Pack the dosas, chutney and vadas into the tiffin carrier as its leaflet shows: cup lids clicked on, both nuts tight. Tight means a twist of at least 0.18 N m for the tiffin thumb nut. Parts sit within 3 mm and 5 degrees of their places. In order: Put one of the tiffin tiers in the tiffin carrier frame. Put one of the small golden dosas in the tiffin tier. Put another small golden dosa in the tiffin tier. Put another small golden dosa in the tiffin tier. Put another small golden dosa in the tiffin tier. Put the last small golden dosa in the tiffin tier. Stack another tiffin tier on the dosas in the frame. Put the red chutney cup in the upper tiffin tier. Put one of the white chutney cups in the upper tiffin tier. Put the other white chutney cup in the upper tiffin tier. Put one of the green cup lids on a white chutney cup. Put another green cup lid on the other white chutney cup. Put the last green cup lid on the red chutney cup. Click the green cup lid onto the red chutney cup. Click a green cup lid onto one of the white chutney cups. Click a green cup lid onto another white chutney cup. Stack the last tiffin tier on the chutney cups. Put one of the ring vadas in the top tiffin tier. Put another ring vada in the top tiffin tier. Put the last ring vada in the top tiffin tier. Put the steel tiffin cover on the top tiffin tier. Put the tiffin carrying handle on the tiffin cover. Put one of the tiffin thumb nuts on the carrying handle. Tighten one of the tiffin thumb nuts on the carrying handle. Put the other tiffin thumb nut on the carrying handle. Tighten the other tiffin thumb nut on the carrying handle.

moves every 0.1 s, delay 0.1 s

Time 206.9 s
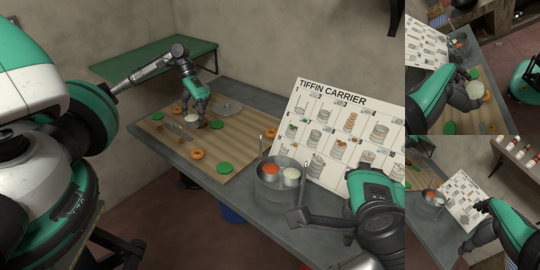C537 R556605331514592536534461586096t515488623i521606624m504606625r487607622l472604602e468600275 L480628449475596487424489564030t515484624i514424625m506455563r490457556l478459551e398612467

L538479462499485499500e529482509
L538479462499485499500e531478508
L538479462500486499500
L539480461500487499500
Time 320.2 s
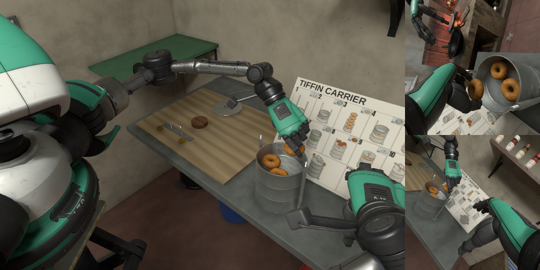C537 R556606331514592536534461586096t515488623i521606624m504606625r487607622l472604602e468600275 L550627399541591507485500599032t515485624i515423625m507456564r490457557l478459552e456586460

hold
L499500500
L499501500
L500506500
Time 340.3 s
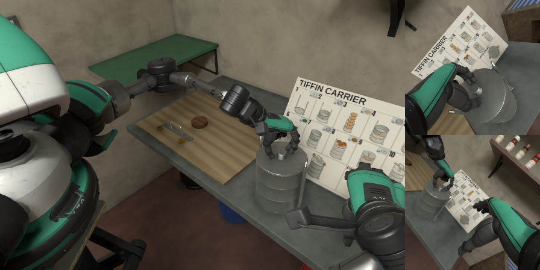C537 R556606331514592536534461586096t515488623i521606624m504606625r487607622l472604602e468600275 L541628398510599500405510471040t515482624i523427626m506427625r490460566l479461559e459592458

L493464510500498500500m500504500
L483473525500497500500t500495500i500503500m500504500
L473488540500495500500t500496500m500503500
L467499549500494501500t500496500
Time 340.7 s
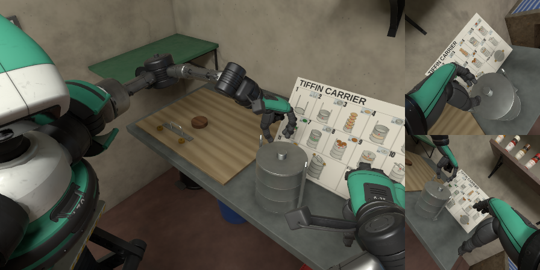C537 R556606331514592536534461586096t515488623i521606624m504606625r487607622l472604602e468600275 L538616403511599500406510469030t515477624i523433626m506431625r490460566l479461559e456589460

L466501550500494501500t501494499i500504499m500502499r500500499
L467503548501495501500t500499500i501500500m500501500r500499500
L468506547501494501500t500495499i500502500m500502500
L468510547500494501500t501490497i499504499m500505499r500500497l500500498
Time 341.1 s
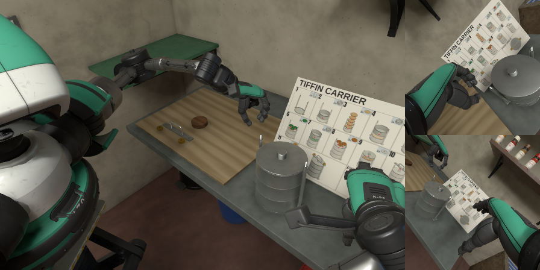C537 R556605331514592536534461586096t515488623i521606624m504606625r487607622l472604602e468600275 L525616423511599501408510461022t515472624i524435625m506434624r490460566l479461559e435587470

L468515547500494501500t500501500i500499500m500499500r500501500l500499500e442495507
L469519546500494501500m500498501r500500501l500500501
L470520545500494500500t499507502r500500502
L469522545501494501500
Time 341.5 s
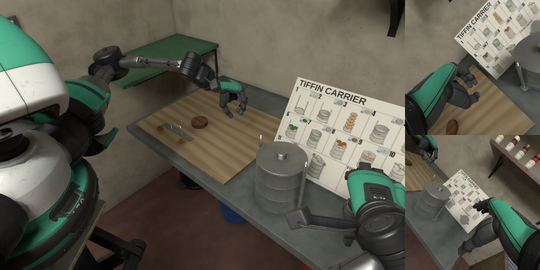C537 R556605331514592536533461586096t515488623i521606624m504606625r487607622l472604602e468599275 L512622442510599502412510454020t515470623i524435625m506434625r490460565l479461559e411584473

L469522544501494501500
L468523542500494501500
L466523540500494500500e456497485
L462523538501494500500e458498482
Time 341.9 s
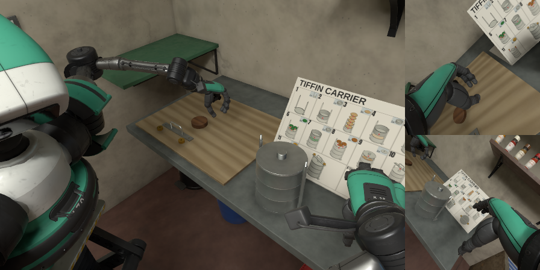C537 R556606331514592536534461586096t515488623i521606624m504606625r487607622l472604602e468599275 L499631460509600503416509446025t515473624i524434625m506434625r490460566l479461560e391581469

L460523535501494500500e459497480
L457523531500495501500e462495478
L457523527500495501500e467496478
L466518521500495500500
